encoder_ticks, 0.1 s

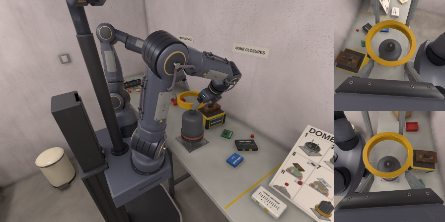R joints -34 10 -35 106 21 70 76, 381 -128 1139, -6 56 -83, 99 11 1, 89. L joints -33 9 -11 113 17 50 109, 365 15 1139, 6 -55 -83, -99 -12 1, 87. Torso joints 573. Base. Camera -90 -644 1548, 40 74 -54, 86 -51 -7
1657,2160,1654,3256,2285,2848,2917,89,1667,2152,1926,3337,2239,2619,3289,87,573,0,0,2048

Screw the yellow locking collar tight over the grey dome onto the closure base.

1680,2162,1648,3276,2296,2840,2878,86,1660,2185,1944,3348,2274,2569,3273,86,573,0,0,2048
